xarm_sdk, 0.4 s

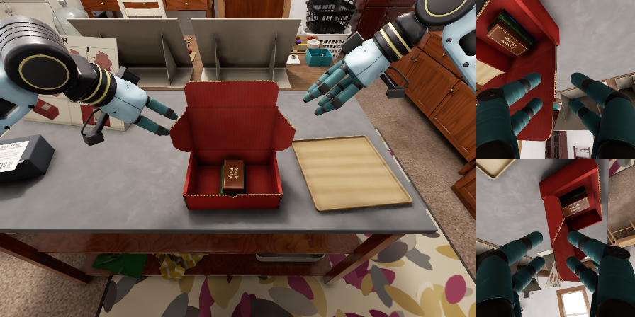R 532 -169 1048, 12 58 -81, -90 42 16, 28, tips 18 -23 131, 19 22 131, -19 22 131, -19 -22 131. L 502 168 1017, 48 -33 -81, 58 82 1, 34, tips 19 25 131, 19 -25 131, -19 -25 131, -19 25 131. Base. Head 0 49. Camera 132 -1 1311, 66 0 -75, 0 -100 0
right.set_servo_cartesian([531.6, -169.4, 1047.6, 168.7, 34.8, -121.4])
right.set_gripper_position(214)
right.move_thumb(18.3, -22.5, 130.7)
right.move_index(18.6, 21.7, 131.2)
right.move_middle(-18.6, 21.7, 131.1)
right.move_ring(-18.6, -22.2, 130.9)
left.set_servo_cartesian([502.5, 168.2, 1017.5, 179.4, 35.9, 144.5])
left.set_gripper_position(257)
left.move_thumb(18.9, 25.0, 130.7)
left.move_index(18.6, -25.0, 130.6)
left.move_middle(-18.6, -25.2, 130.9)
left.move_ring(-18.6, 25.3, 130.6)
base.move(0.0, 0.0, 0.0)
head.move(0.1, 48.6)

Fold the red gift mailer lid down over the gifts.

right.set_servo_cartesian([567.4, -104.6, 1087.2, 175.3, 39.4, -94.9])
right.set_gripper_position(216)
right.move_thumb(18.3, -22.7, 130.8)
right.move_index(18.6, 21.9, 131.3)
right.move_middle(-18.6, 21.8, 131.1)
left.set_servo_cartesian([502.4, 168.9, 1017.3, 179.5, 35.9, 144.6])
left.set_gripper_position(262)
left.move_thumb(18.9, 24.9, 130.8)
left.move_index(18.6, -24.7, 130.5)
left.move_middle(-18.6, -25.8, 131.0)
left.move_ring(-18.6, 25.9, 130.8)
